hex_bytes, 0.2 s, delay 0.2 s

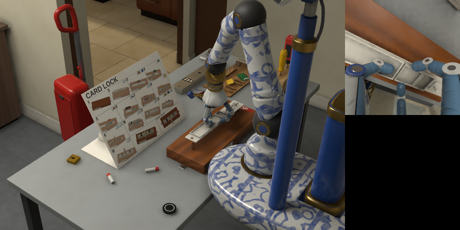R 163 1062 1518, 3 100 2, 60 -3 80, 41, tips 0 -26 132, 27 12 133, -27 12 133. Base. Camera 1151, 0 56 83, 100 0 0

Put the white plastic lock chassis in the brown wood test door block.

800800800800800800D00800800800800800800800800800800800800
